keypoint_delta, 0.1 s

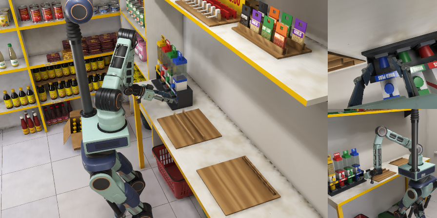R -13 1161 1862, 83 45 31, -35 -1 94, 69. Base. Camera 1226, -2 56 83, 100 3 0

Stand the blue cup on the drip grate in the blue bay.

R479474492504500488497500509
